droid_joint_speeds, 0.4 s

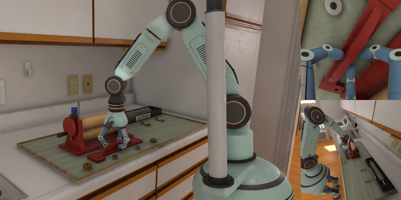R joints -30 20 119 -5 36 34, 351 210 24, -1 0 -100, 100 0 -1, 31, tips 0 -23 132, 21 12 133, -21 12 133. Torso joints 292. Base. Camera -379 868 426, 63 -75 -21, -76 -65 4

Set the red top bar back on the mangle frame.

[0.00, 0.00, 0.00, 0.00, 0.00, 0.00, 0.86, 0.000, 0.008, 0.000, -0.009, -0.004, 0.000, 0.014, -0.005, 0.000, 0.000, 0.000, 0.000, 0.000]
